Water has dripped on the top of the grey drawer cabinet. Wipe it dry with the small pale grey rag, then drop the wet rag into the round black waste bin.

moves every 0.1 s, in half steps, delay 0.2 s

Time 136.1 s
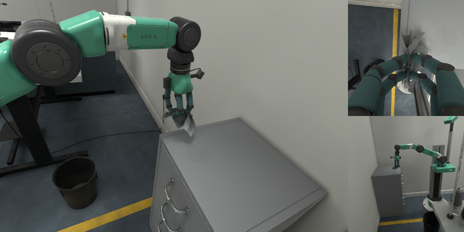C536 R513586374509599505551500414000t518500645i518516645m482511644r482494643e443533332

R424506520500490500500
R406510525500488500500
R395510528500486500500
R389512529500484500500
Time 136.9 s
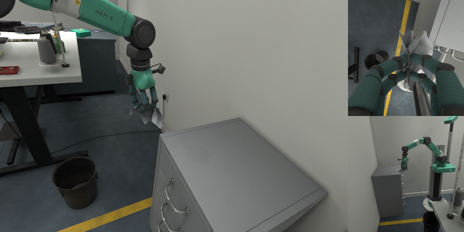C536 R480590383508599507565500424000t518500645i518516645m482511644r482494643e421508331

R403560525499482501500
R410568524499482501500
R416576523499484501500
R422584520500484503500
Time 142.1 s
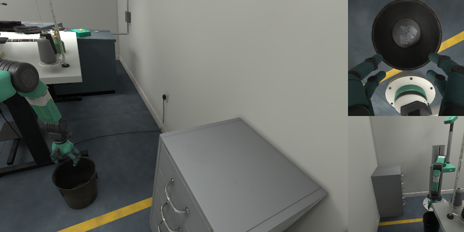C536 R378709409500600500600500491092t519445647i518554647m482553647r482447647e376576384

R497412465
R497418465r500499500
R497436473
R498458482
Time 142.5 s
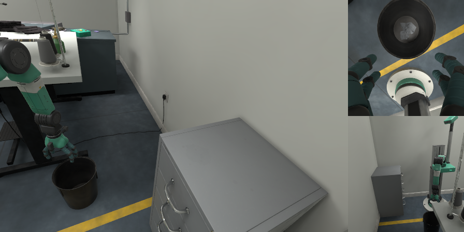C536 R378692402500600501600500491105t519439647i518561647m482560647r482440647e376559383

R500480492
R500494497
hold
hold
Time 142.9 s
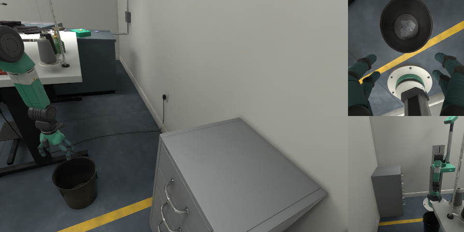C536 R378685399500600500600500491105t519439647i518561647m482560647r482439647e376549380

hold
hold
hold
hold
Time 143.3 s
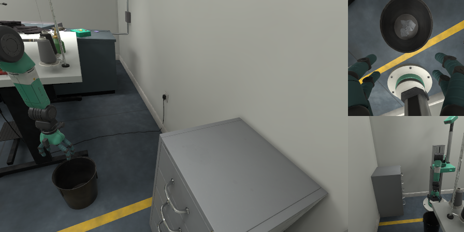C536 R378685399500600500600500491105t519439647i518561647m482560647r482439647e376549380

hold
hold
hold
hold
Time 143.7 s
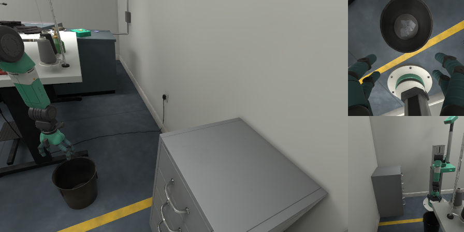C536 R378685399500600500600500491105t519439647i518561647m482560647r482439647e376549380

hold
hold
hold
hold
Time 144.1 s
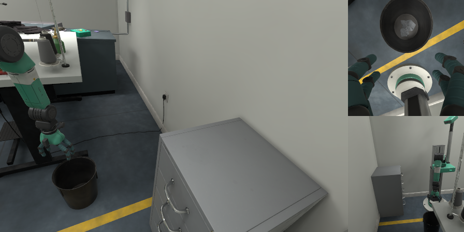C536 R378685399500600500600500491105t519439647i518561647m482560647r482439647e376549380

hold
hold
hold
hold
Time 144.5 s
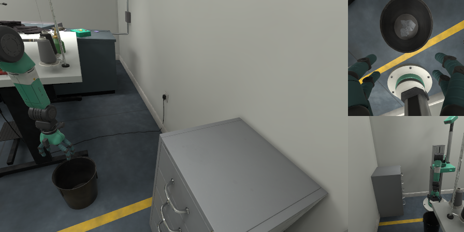C536 R378685399500600500600500491105t519439647i518561647m482560647r482439647e376549380

done
